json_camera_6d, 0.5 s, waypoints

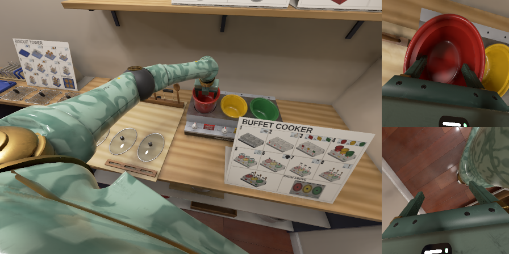R 303 734 564, -13 79 60, -87 -38 32, 110. L 83 -173 745, 8 31 95, 98 15 -13, 84. Base. Head 30 50. Camera 1461, 0 -64 -77
{"right": {"position": [0.303, 0.734, 0.564], "rotation": [-0.476, 0.481, -0.736, -0.870, -0.378, 0.316], "gripper": 0.110}, "left": {"position": [0.083, -0.173, 0.745], "rotation": [0.178, -0.940, 0.292, 0.981, 0.146, -0.127], "gripper": 0.084}, "base": [0.000, 0.000, 0.000], "head": [0.525, 0.873]}

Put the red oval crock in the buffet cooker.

{"right": {"position": [0.303, 0.734, 0.564], "rotation": [-0.476, 0.482, -0.736, -0.870, -0.378, 0.315], "gripper": 0.110}, "left": {"position": [0.083, -0.163, 0.756], "rotation": [0.178, -0.940, 0.290, 0.981, 0.147, -0.125], "gripper": 0.098}, "base": [0.000, 0.000, 0.000], "head": [0.524, 0.873]}
